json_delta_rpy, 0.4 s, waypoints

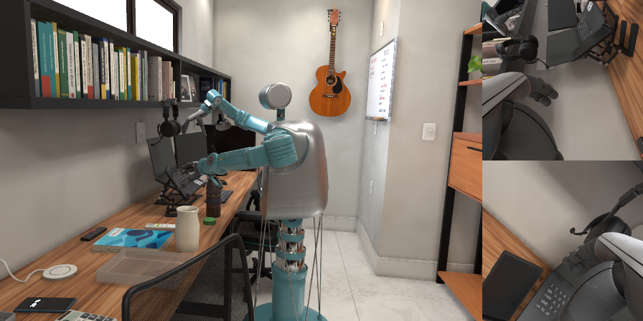R 536 -184 1185, 0 0 -100, 100 0 0, 96, tips 15 -12 123, 21 106 124, 4 106 125. L 448 303 1040, 83 0 -56, -20 93 -29, 96, tips 15 22 118, 21 -116 118, 4 -117 120. Camera -15 1672 1344, 16 -98 -15, -99 -16 2

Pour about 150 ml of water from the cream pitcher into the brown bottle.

{"right": {"position": {"x": 0.0, "y": 0.2, "z": 0.1}}, "left": {"position": {"x": -25.9, "y": 2.7, "z": -22.1}, "rotation": {"roll": 5.2, "pitch": -6.2, "yaw": -8.3}, "thumb": {"thumb_x": -0.1, "thumb_y": 0.2, "thumb_z": -0.1}, "index": {"index_x": -0.1, "index_y": -0.6, "index_z": 0.3}, "middle": {"middle_x": 0.0, "middle_y": -0.2, "middle_z": 0.0}}}
